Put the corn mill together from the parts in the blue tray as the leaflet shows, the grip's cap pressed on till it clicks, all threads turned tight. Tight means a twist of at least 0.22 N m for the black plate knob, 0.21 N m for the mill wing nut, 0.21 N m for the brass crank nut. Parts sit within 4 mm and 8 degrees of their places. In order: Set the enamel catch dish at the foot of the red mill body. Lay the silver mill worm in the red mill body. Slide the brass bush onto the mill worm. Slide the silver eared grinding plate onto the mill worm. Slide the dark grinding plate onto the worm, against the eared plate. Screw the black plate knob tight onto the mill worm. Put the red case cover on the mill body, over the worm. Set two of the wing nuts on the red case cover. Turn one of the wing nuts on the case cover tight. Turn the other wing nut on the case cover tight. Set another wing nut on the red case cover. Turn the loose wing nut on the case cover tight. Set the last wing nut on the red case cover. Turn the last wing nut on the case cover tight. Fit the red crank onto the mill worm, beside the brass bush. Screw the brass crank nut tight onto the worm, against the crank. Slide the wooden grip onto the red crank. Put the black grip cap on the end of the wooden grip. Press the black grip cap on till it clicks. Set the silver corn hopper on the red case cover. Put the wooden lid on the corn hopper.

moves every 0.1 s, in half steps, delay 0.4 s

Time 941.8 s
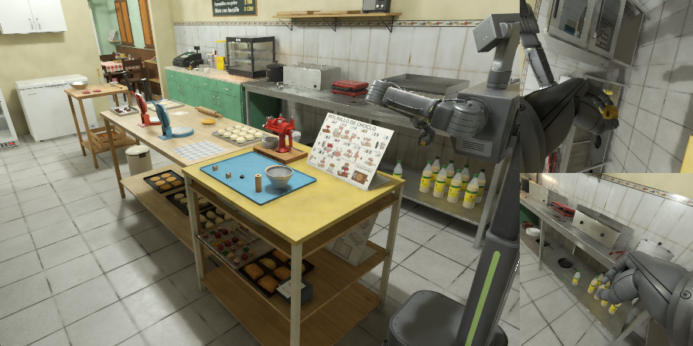C525 R768653748483589543549470582004t512527605i513552605m505537562r492534555l482533550e792590647 L691647634494593537401500484022t513479605i520445606m505444605r492464547l482465543e614575578

B502474528
B503470532
B504466536
B504462540
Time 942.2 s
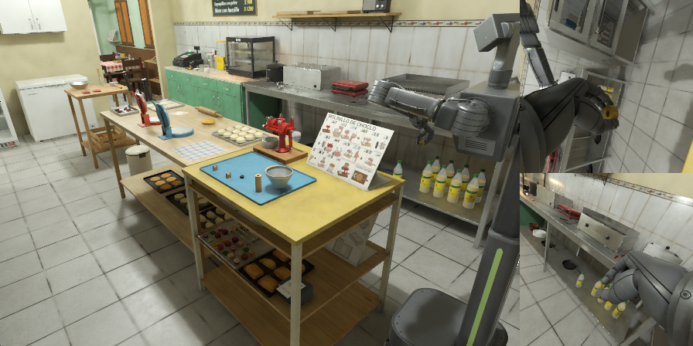C525 R763653756481589542545470584004t512527605i513552605m505537562r492534555l482533550e791590654 L690647638492593537402500479022t513479605i520445606m505444605r492464547l482465543e616575578

Lt500486496i499507498m500506498 B505459543
Lt500488497i499506498m500505498 B506456547
Lt500487497m500506498 B506453550
Lt501488497m500506498 B506450553
